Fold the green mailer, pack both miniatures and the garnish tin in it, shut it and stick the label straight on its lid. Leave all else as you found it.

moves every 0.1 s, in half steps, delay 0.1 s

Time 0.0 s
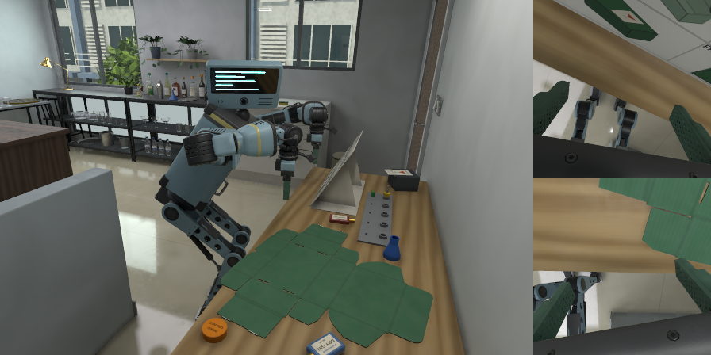C521 R522622531501600499489500401110e450575503 L561623635500600500491500400110e544580709

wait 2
B500497498
B500494496
B501491495
B501489493
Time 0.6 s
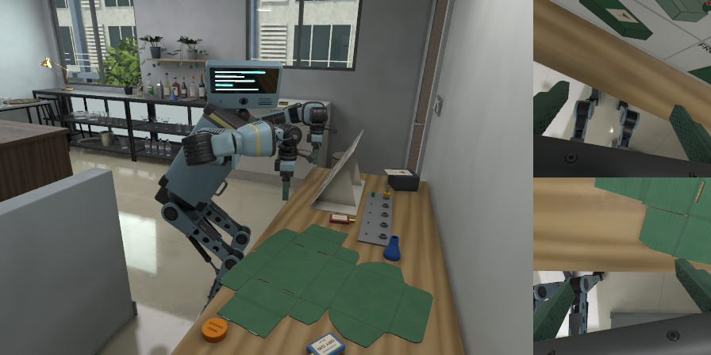C521 R521622528501600499488500401110e448575501 L561623632500600500490500401110e545580706

B501486491
B501483490
B501480488
B501478486
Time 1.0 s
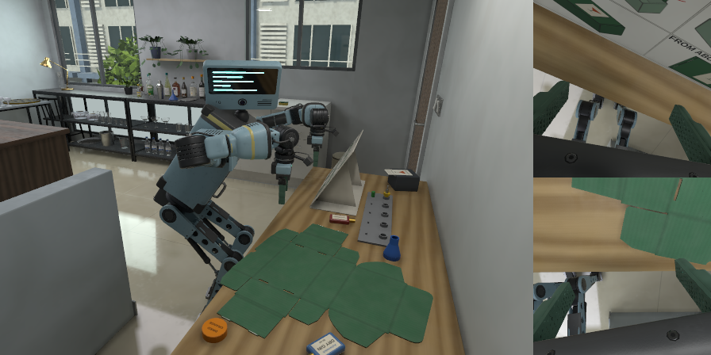C521 R517622520501600499486499401110e445575496 L560623623500600500487500401110e546580699

B501476485
B501474484
B501472483
B501470481
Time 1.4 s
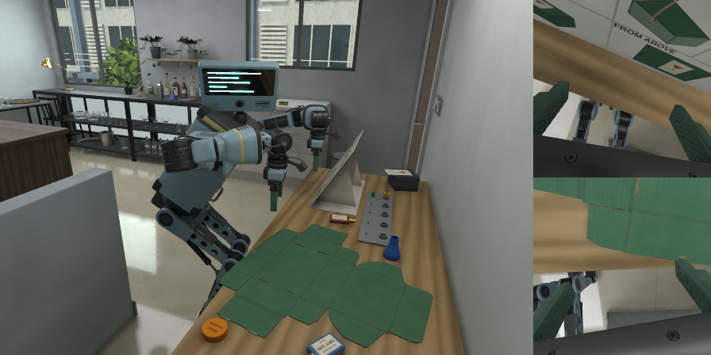C521 R510622504501600499481500402110e435575482 L558623604500600500482500402110e548580679

B502468480
B502466479
B502464478
B501463477
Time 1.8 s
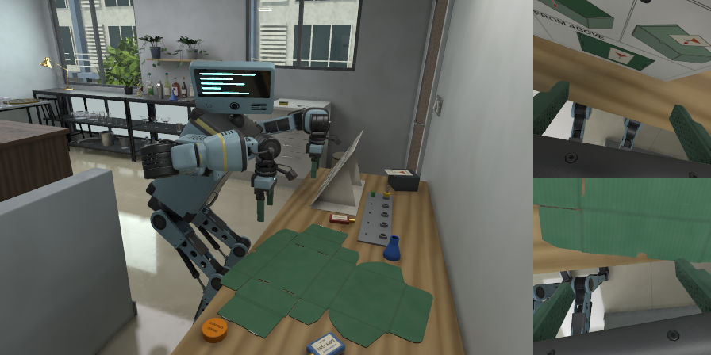C521 R500622485501600499475499403110e424575468 L554623582499600500476500403110e548580657

B501462477
B502462476
B502461476
B502460475
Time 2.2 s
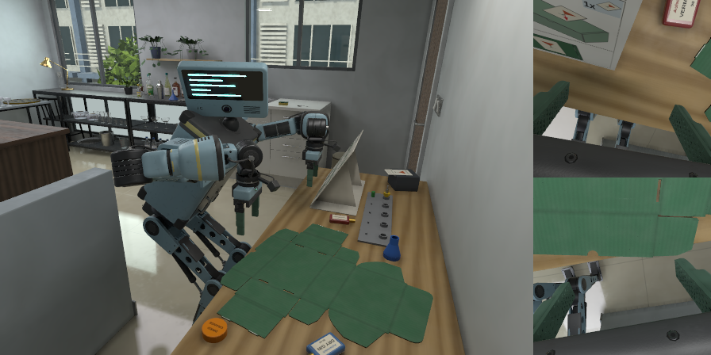C521 R488622467501600499468500405110e414575457 L549623561500600500470500405110e548580639

B501460475
B501460475
B502460475
B502460475
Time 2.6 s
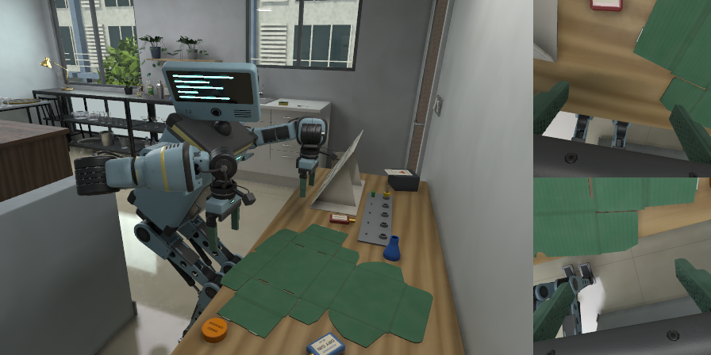C521 R473622446501600499461500408110e398575442 L540623535500600500463500407110e546580614

B502461476
B501461477
B501462477
B502463477
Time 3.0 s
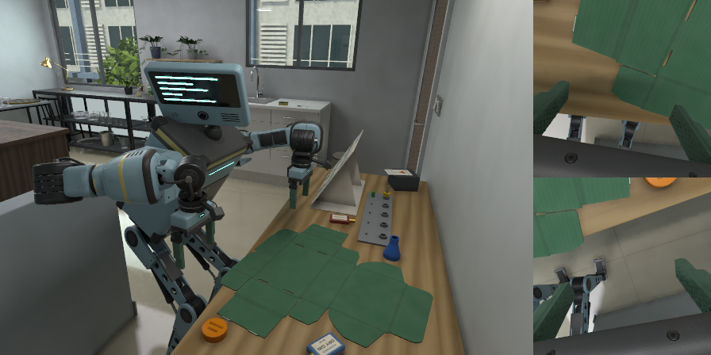C521 R455622425501600499454500411110e378575425 L529623508500600500455500411110e540580583

B502465478
B502466479
B501468480
B501469481
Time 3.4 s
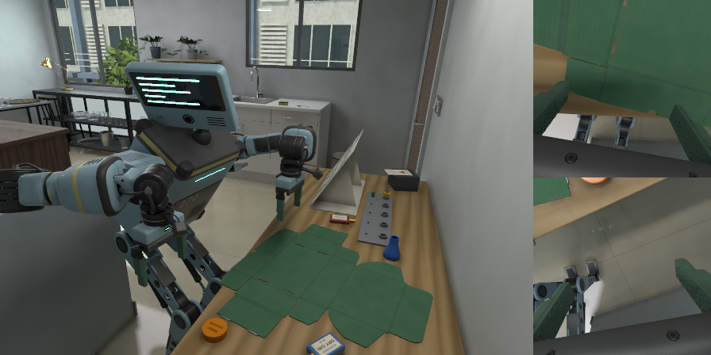C521 R440622409501600499449500414110e363575415 L519623488500600500450500414110e535580561

B501471482
B501474483
B501476485
B501478487
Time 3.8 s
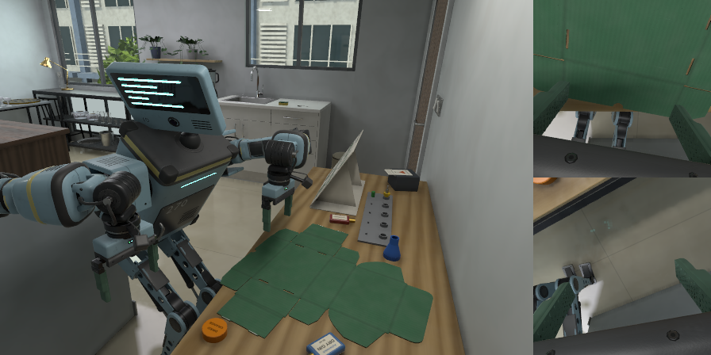C521 R428622399501600499445500417110e353575409 L511623474500600500446500416110e531580548

B501480488
B501483489
B501486491
B501489493
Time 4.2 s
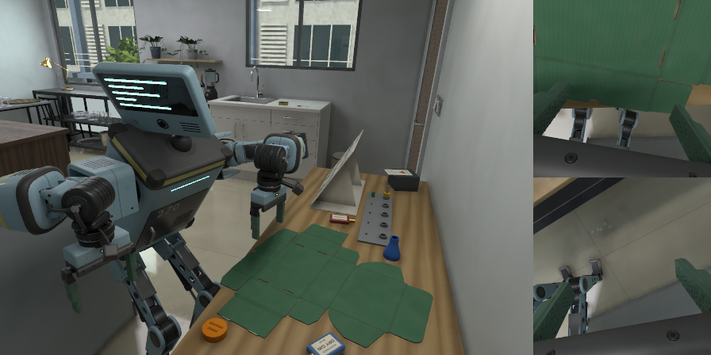C521 R419622391501600499442500419110e343575403 L505623463500600500443500418110e526580536

B501491495
B501494496
hold
hold
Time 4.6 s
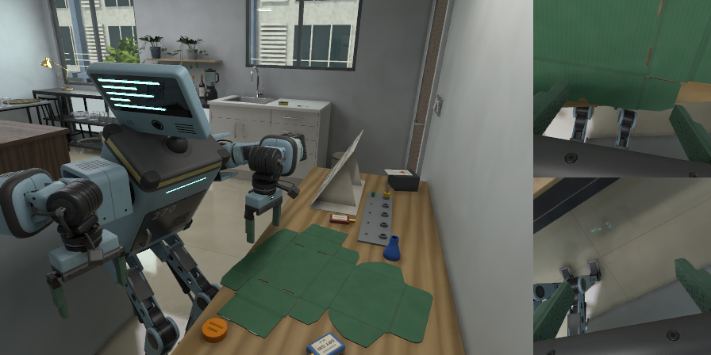C521 R415622388500600499441500420110e339575401 L502623458500600500442500419110e524580530

hold
E506501
E524504
E552508
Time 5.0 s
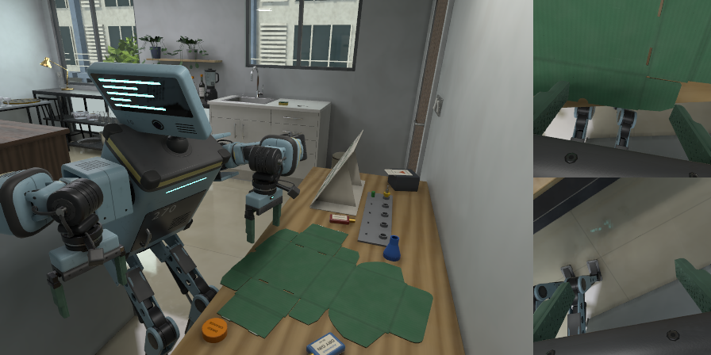C521 R415622388500600499441500420110e339575401 L502623459500600500442500419110e524580531

E584513
E614517
E638520
E654523
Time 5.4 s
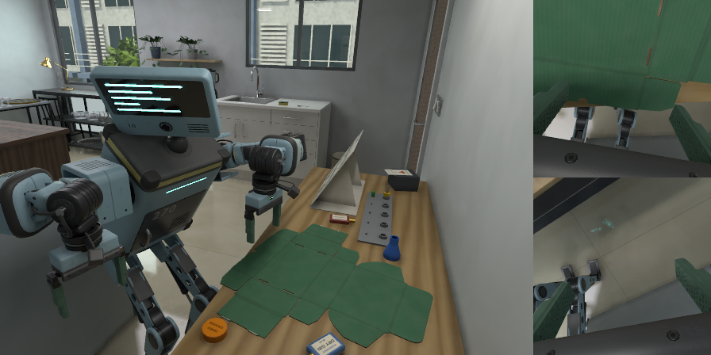C521 R415622388500600499441500420110e339575401 L502623459500600500442500419110e524580531

E661524
E660524
E649522
E631519
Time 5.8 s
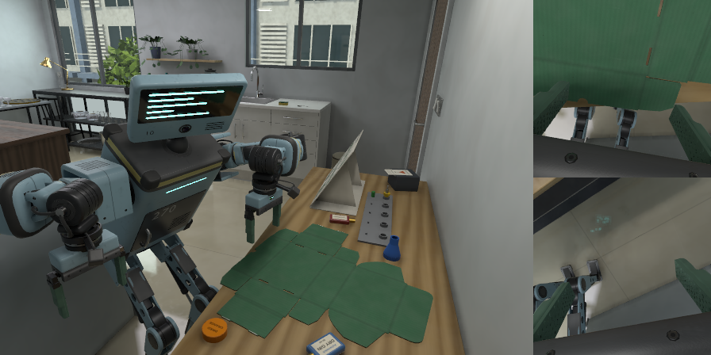C521 R415622388500600499441500420110e339575401 L502623459500600500442500419110e524580531

E604516
E572511
hold
hold
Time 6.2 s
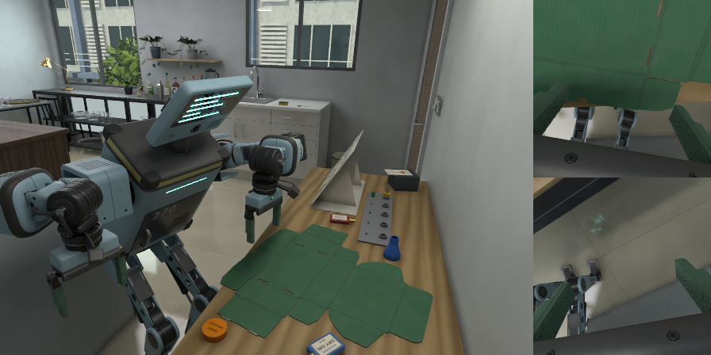C521 R415622388500600499441500420110e339575401 L502623459500600500442500419110e524580531

hold
hold
hold
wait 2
R527510530508478474500 L512504501501514502500
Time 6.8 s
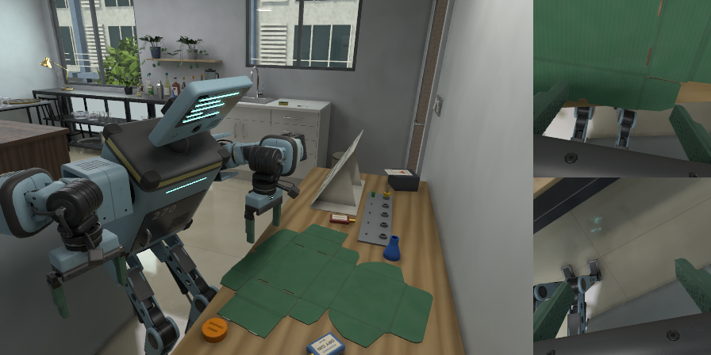C521 R415622388500600499441500420110e339575401 L502623459500600500442500419110e524580531

R554520561519456450500 L525510502500530504500
R569512581519444436500 L537514503498542505500
R579496587515442432500 L544518504498550505460
R575482587510450440500 L542518505498548505460
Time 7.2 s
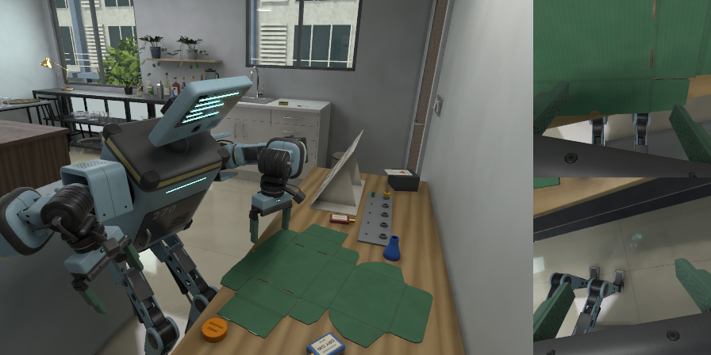C521 R429624404539590519481528406110e337606397 L509626459496600500421497439107e527585533

R561474578505460454500 L536518506500540504460
R554470572502464462500e501478497 L531516506500538504460
R547472564503466468500e483410506 L528516503500534504460e505510502
R533482544502478479500 L523512503499524503460e504504505
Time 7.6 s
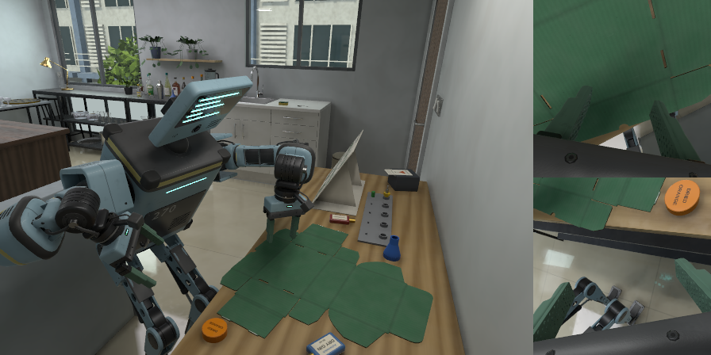C521 R441618420556575535517531406110e337602397 L516630460492600501407493464049e528589535

R525492526500488491500e491354524 L514508502499518503460
R522496519498492496500 L510508502499514503465
R521494517497492499500 L512506501498514501500
R520496520499490498500 L513508501500514500500
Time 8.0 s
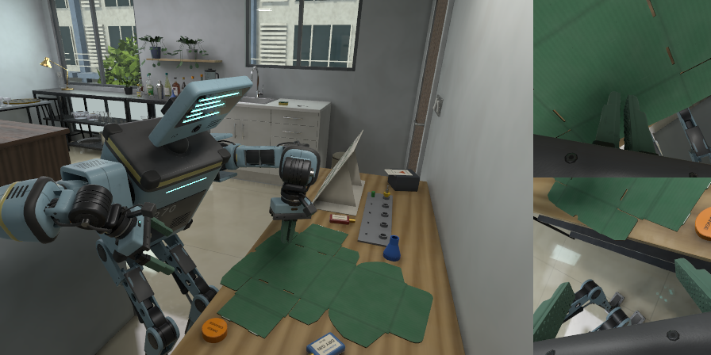C521 R446616425556573539527529408110e337580400 L519632461491600501403492475000e529590535

R521496521498490496500 L512508501501514502500
R519496522498490496500 L512508501501512502500
R519496522498490496500 L512508501499512503500
R521494521498490496500 L512508501498514501500
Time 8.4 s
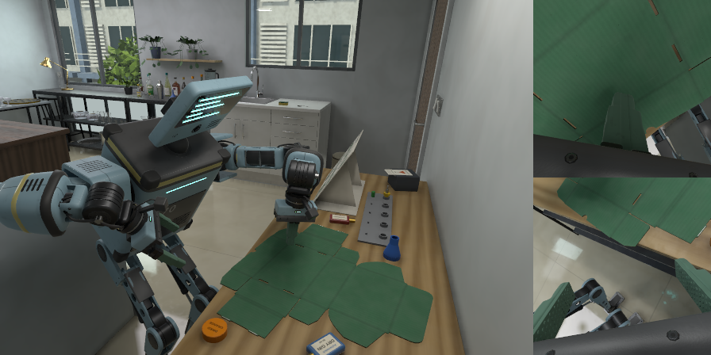C521 R450615430555572543535527410110e343573400 L522633461490599502402490485000e529591535

R527496525496488500500 L516512502498518501500
R549500541490480507500 L526520504499530503500
R575504558483474512500 L536530506501540506500
R591510575479470516460e662422508 L543536507499548507500
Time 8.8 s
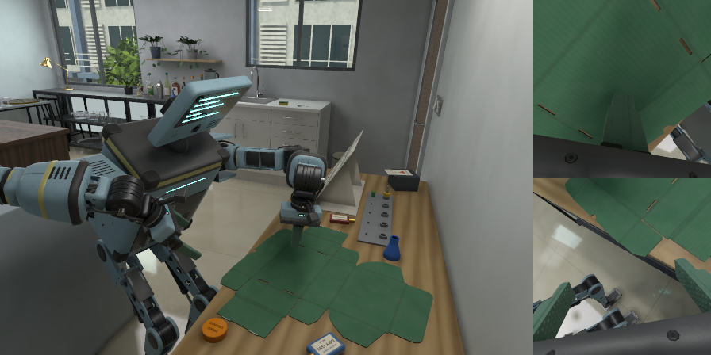C521 R460615439546577544547522414110e361558401 L527637462488599504401488506000e530594535

R599516592472468519500e686452513 L546540505499552507500
R589520596471470518500e679476522 L542538505498550505500
R562518573478478510500e625496520 L528526505499534503500
R533516544487486506500e576520503 L515516504498518501500
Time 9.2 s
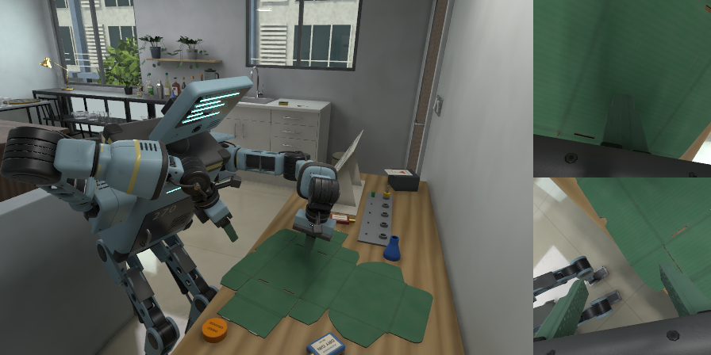C521 R478619458527589536562513423070e396551404 L535645463485599508409483538000e529599534

R520514530491490504500e562558476 L506508499500512500500
R519514529491492504500e565598460 L509510500500510500500
R517510519492496501500e553602463 L511510500500510500500
Re526562480 L512510501499510503500
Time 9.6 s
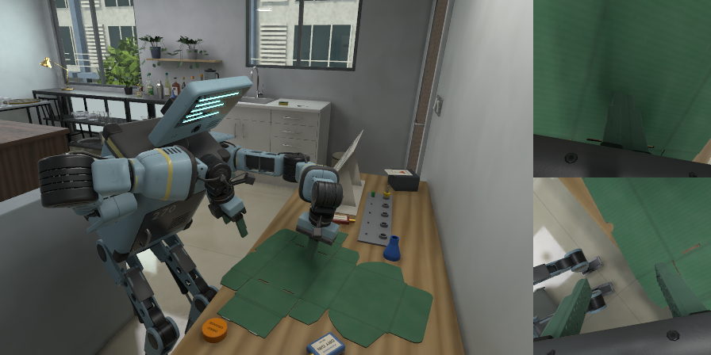C521 R482622464522592532566511426070e406563400 L537647464485599508412483545000e529599534

L509506500499512503500
R500498500 L505506502
hold
hold
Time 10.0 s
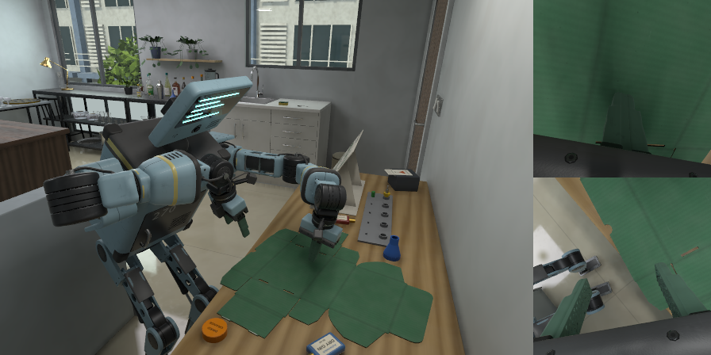C521 R483622464522592532566509425070e410571398 L539648464485598509416482551000e529600533

hold
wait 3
L499498498
hold
L499500498
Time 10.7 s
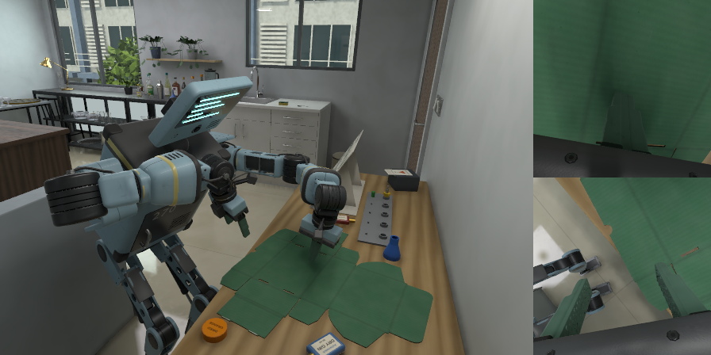C521 R483622464522592532566509426070e410570398 L539648464485598509415482550000e529600533

hold
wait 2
R498500496
R498500490498502501500
R496500482496502500500
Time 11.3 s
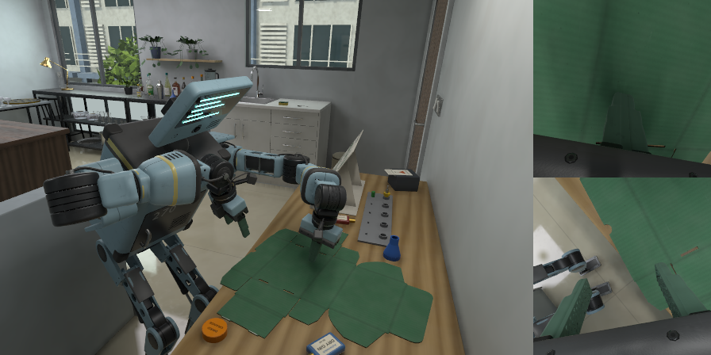C521 R482622463522592531566509425070e409570398 L539648464485598509415482550000e529600533

R493498475493504499500e482486499
R491498467493506499500e476480500
R489498461491506500500e471480498
R488496453489506500500e469480499
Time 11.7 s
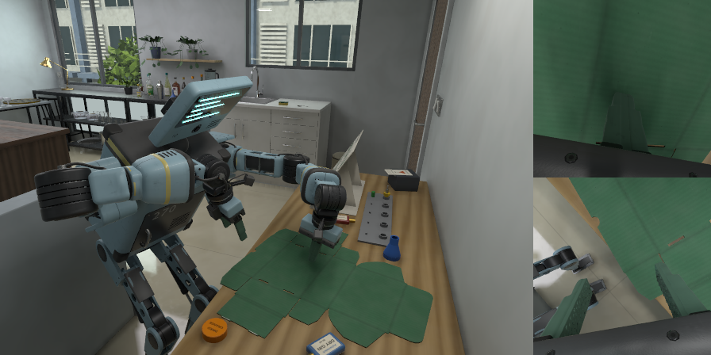C521 R481621457524594526563505423070e406568397 L539648464485598509415482550000e529600533

R483494444489508500500e462478499
R479492439489510500500e453476499
R473492435487512501500e450476501
R469490431487512499500e446478502
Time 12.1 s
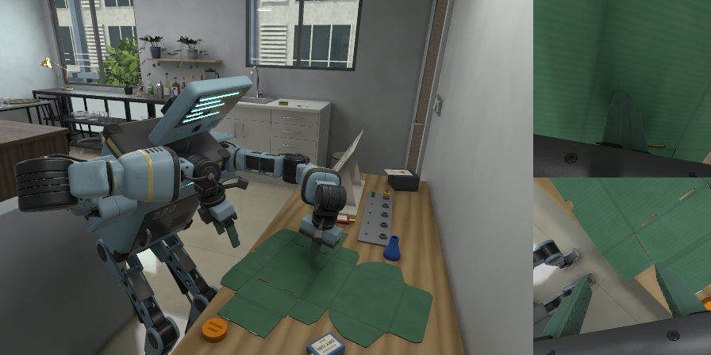C521 R476620443525596515557498418070e395562397 L539648464485598509415482550000e529600533

R464488426487512499500e437478502
R459486424489514500500e434480504
R454486427489514500500e432486505
R450486428491514500500e428490506
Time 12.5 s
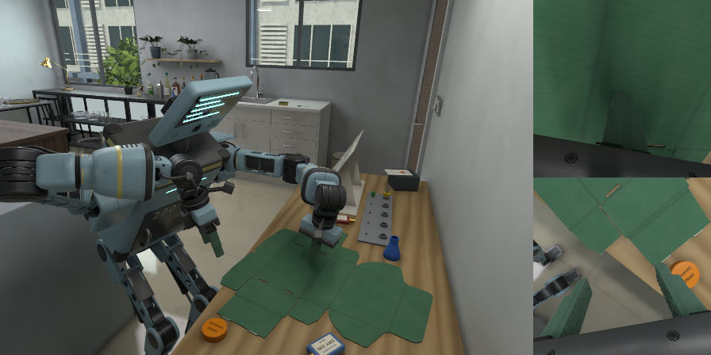C521 R469617429526596506550492414070e384559397 L539648464485598509415482550000e529600533

R445486431493516499500e425494508
R442488434495516498500e423500509
R440492439496514500500e423506509
R438494445497514499500e425514510
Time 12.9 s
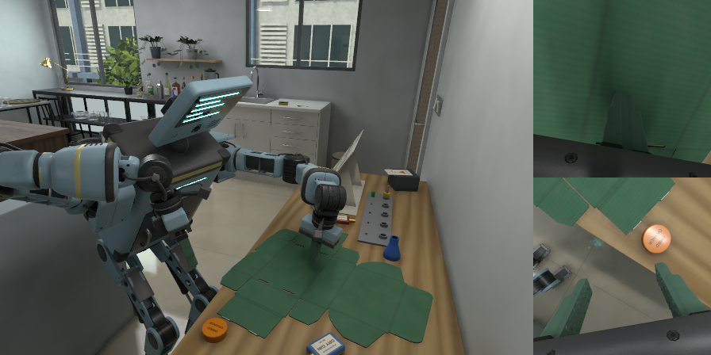C521 R457615414528596498540487409070e368558399 L539648464485598509415482550000e529600533

R437498454501512497500e425520510
R439504462505510496500e427530509
R443508471506508495500e433536508
R449514479507506497500e439542506
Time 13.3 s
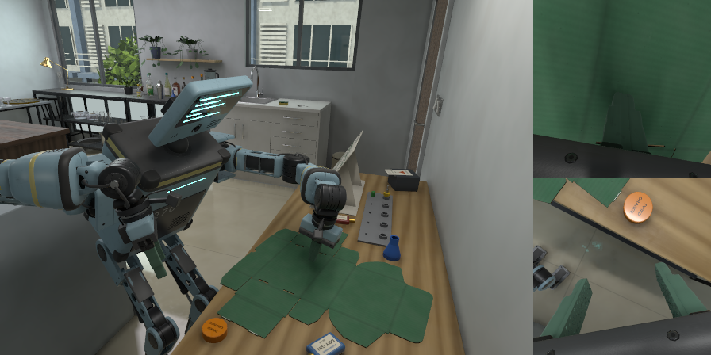C521 R442615404531595498531488406070e348565401 L538648464485598509415482550000e529600533

R455518488509502496500e447546504
R461522496511500495500e453552504
R469524505512496492500e461556502
R478526514512494492500e469560499
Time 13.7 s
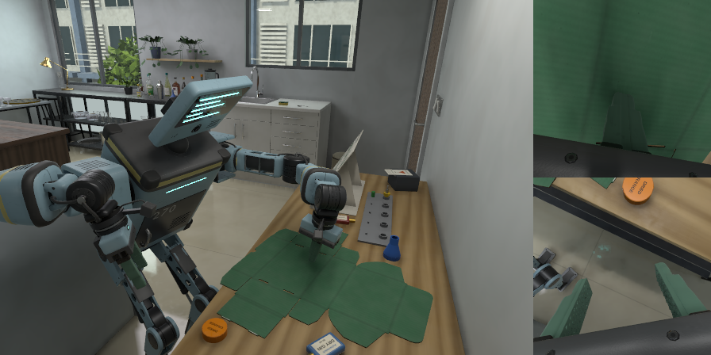C521 R434619402535594504530493405070e339574401 L539648464485598509415482550000e529600533

R488526521512492492500e478562495
R494526527512488492500e488562492
R501524532512484492500
R506522537512482492500e506556489
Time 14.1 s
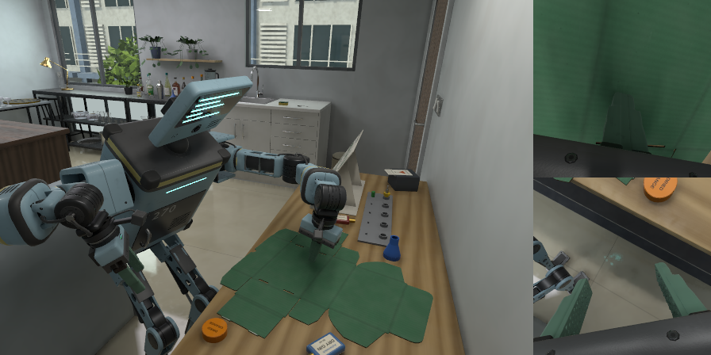C521 R432625408540590517538500408070e334591400 L539648464485598509415482550000e529600533

R510520542510480493500e511556486
R513518544507478492500e516554486
R514516546507476492500e523550483
R517512547506476493500e526542484
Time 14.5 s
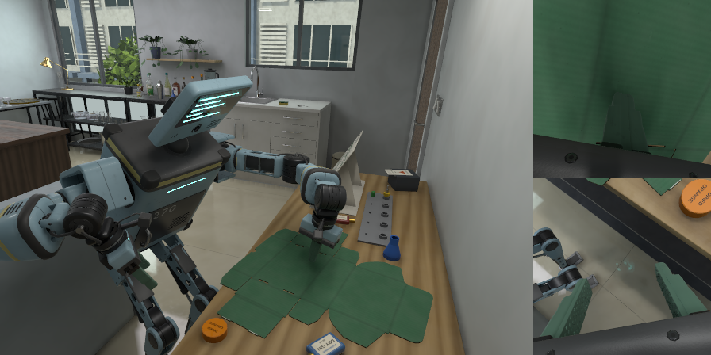C521 R434629416541587528551503414070e336599398 L539648464485598509415482550000e529600533

R519508546504476494500e534538483
R517508547503476497500e534532483
R516506545503476497500e536526484
R515504544500476496500e535522484
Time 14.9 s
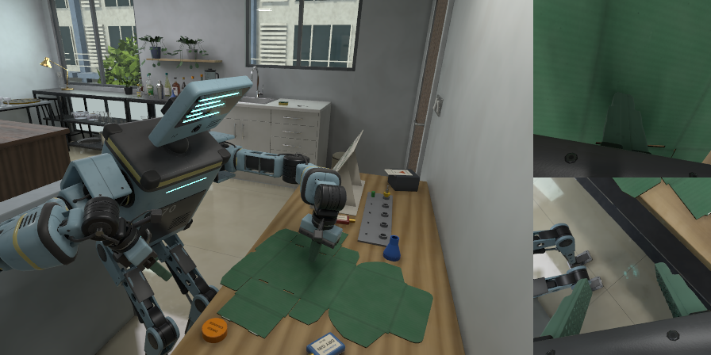C521 R438631426539584538566503425070e343608394 L539648463485598509415482550000e529600533

R512504541500478496500e536516488
R510502537498480496500e534510489
R507502534499480498500e533508490
R506502532499482498500e526506490
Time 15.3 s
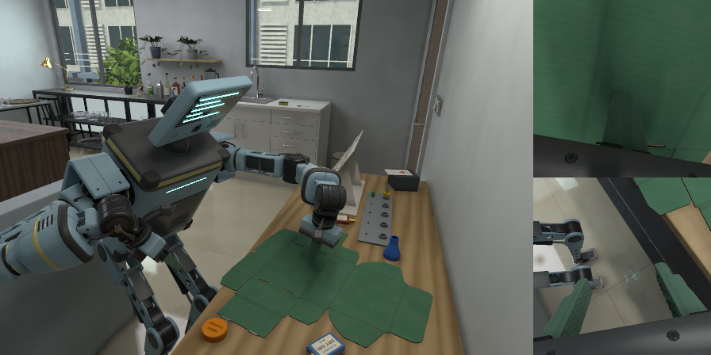C521 R440632435533584544578501438070e353612391 L539648464485598509415482550000e529600533

R506502528499484498500e527502492
R504502523497486499500e525502493
R504500518497490499500e519502494
R502500514497492499500e515500495
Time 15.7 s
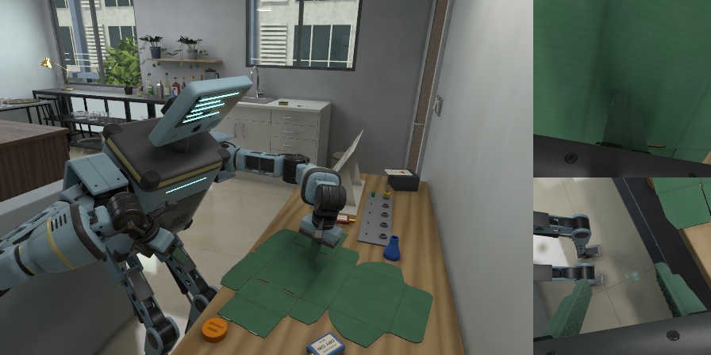C521 R441632441530584546584499446070e358612389 L539648464485598509415482550000e529600533

R500500511499494498500
R500500504500496500500
R501500502
hold
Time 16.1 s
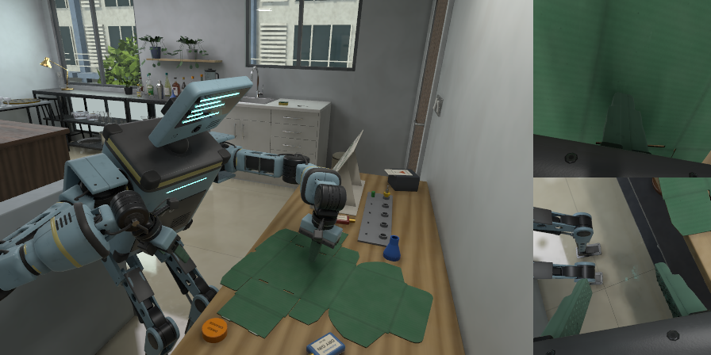C521 R442632442528584546586499449070e360613389 L539648464485598509415482550000e529600533

hold
R537514527491500504500
R573526555482500508500 L500500500500502500500
R595528569478498510500e685526497 L504502500
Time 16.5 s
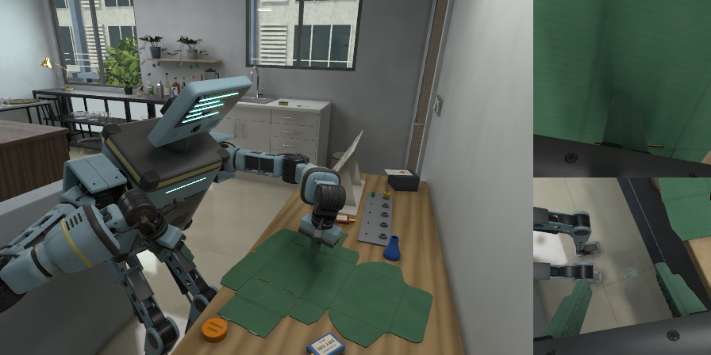C521 R449635448526588541586498449070e376617387 L538648463485598509416482551000e529600533

R595524569478500510500
R593520570477500508500
R594518572479500507500
R594518572479502507500
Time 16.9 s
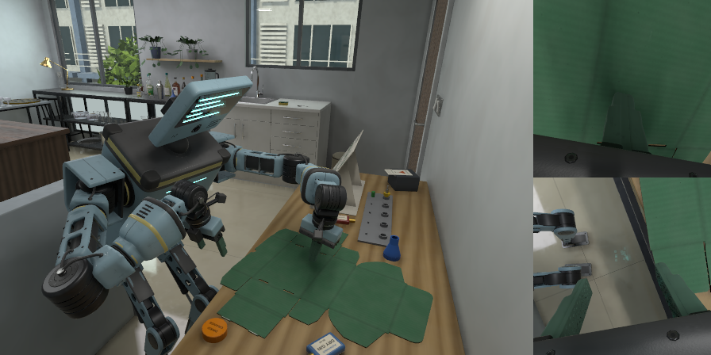C521 R470639463519594527586497450070e413617394 L539648464485598509416482551000e529600533

R594516572477502508500 L503500501
R594514572477502508500
R593516570477504508500 L500500500500502500500
R589526565473506508500e600462604 L500502500
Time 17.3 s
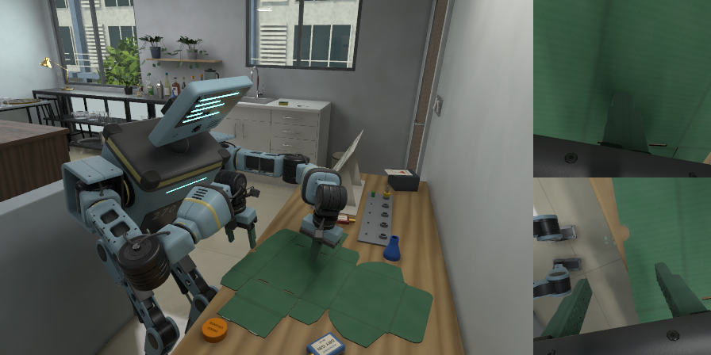C521 R490643478513599510586494449070e441612413 L539648464485598509416482552000e529600533

R581538558469508510500e585446604 L500506500500502500500
R551544536479506507500e548466568 L500524500
R520544511e516496526 L500542500
R503534497e500512500 L499540498
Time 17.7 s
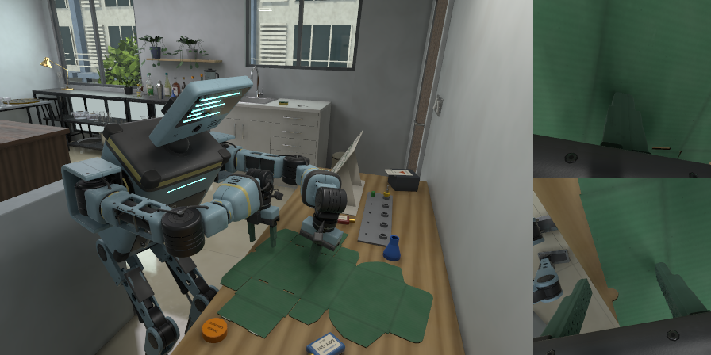C521 R501651487507600495584491447070e452606428 L539653464485598509417482552000e529603533

R501520497e496514495 L499522498
R500512500 L501518497
R500514500500500500500 L501522497
R500516500
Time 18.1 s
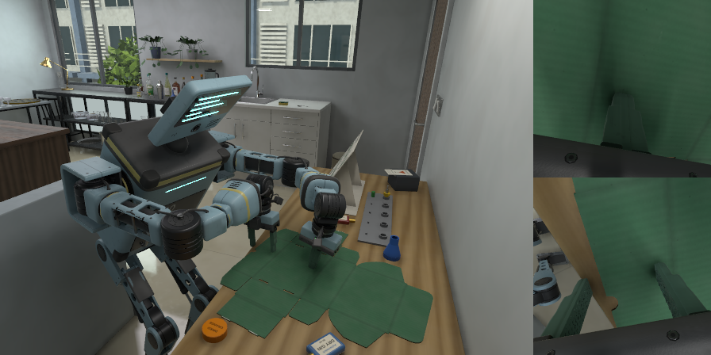C521 R501653486508600495584491447070e452607427 L539655464485598509417483552000e529603533

hold
hold
R512512492
R524508485
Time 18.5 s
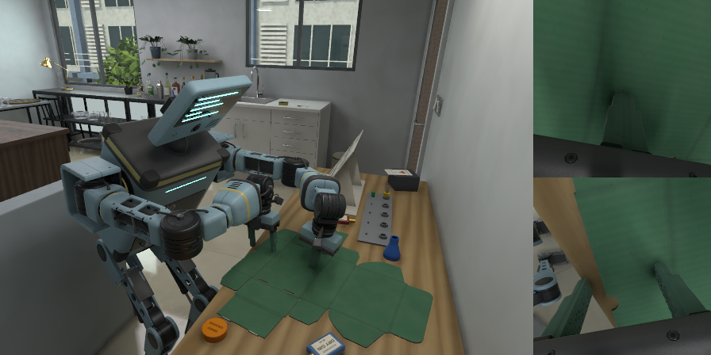C521 R501653486507600496584492447070e452607427 L539655464485598509417483552000e529603532

R528506483
R525506482
hold
hold
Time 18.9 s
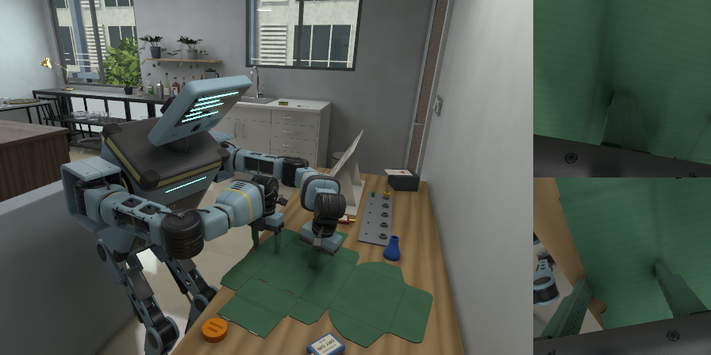C521 R504653485506600496584493447071e452607428 L539655464485599509417483552000e528603532

R509500491
R509494491
R510488493 L500522500
R508480494
R512472492
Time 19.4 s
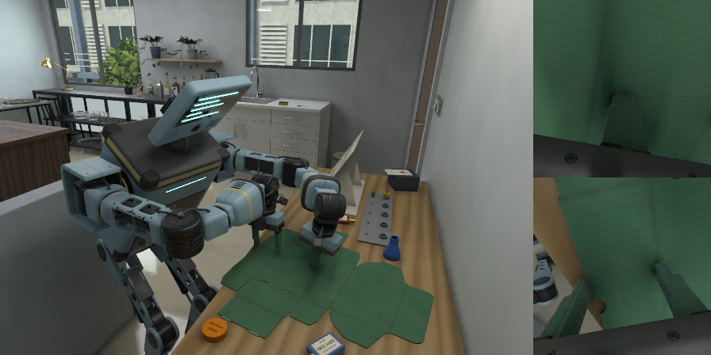C521 R504652484507600496584492447071e452607428 L539655463486599509416483552000e529603532

R515466489
R518464487 L498522501
R522466486
R520476486
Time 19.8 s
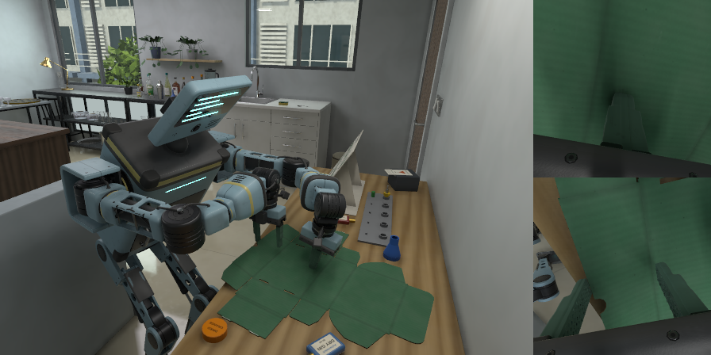C521 R506645483507600495584492447070e453602429 L539655463486599508416484552000e529603533

R505490496499500498500
R486508508497500493500
R471524518492500488490e496502491
R467542519491500484500
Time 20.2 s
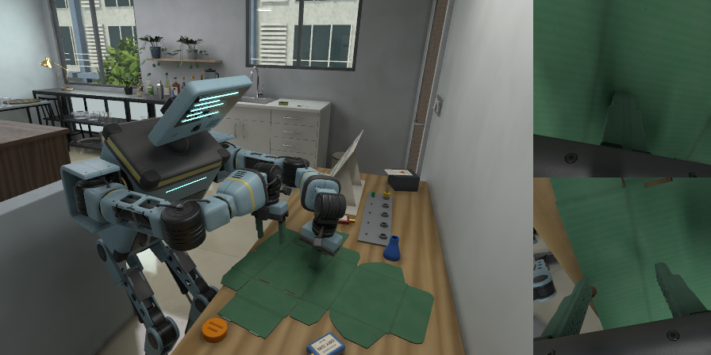C521 R507643483510599494584489447070e453602428 L539655463486599509416483552000e529603533

R475550513491500484500
R488536508
hold
R502502499500500500500
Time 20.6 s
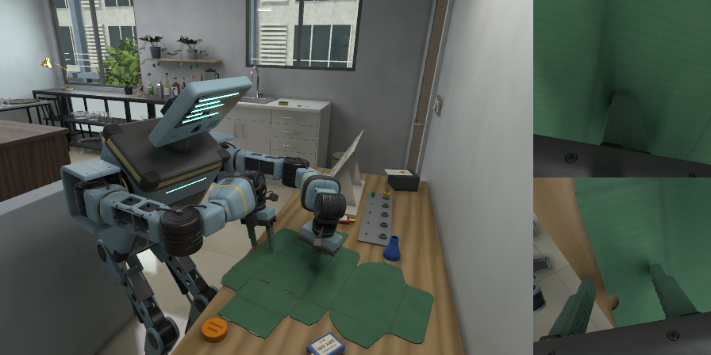C521 R501652486519597488582477447060e452605427 L539655463486599509416483552000e529603533

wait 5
R503502497
hold
R503502497
hold
hold
R508510494508500514500
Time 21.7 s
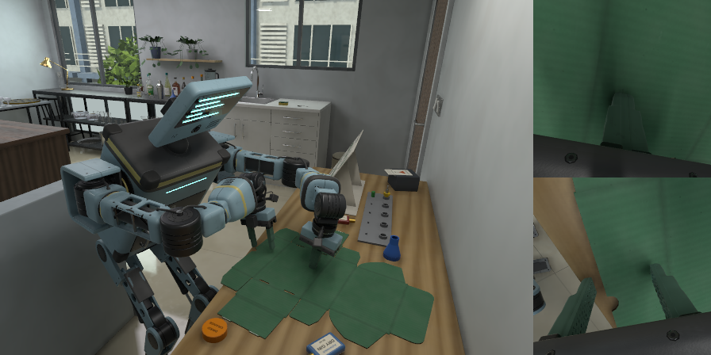C521 R501652486519597488582477447060e452605427 L539655463486599509416483552000e529603533

R513518490515500524510
R518516485510500517500
R519512485
R518508487
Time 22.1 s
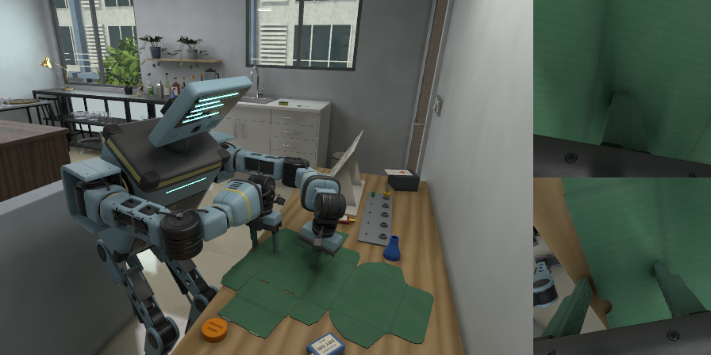C521 R503653485507600496584492447071e452607427 L539655463486599509416483552000e529603533

R521508484
hold
hold
R513502490
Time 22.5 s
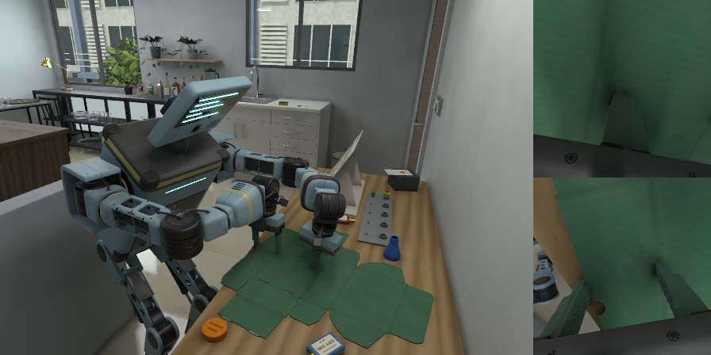C521 R505653484506600497585493447072e452607428 L539655463486599508416484552000e529603533

R513496490
R513488490
R511480491
R513474490
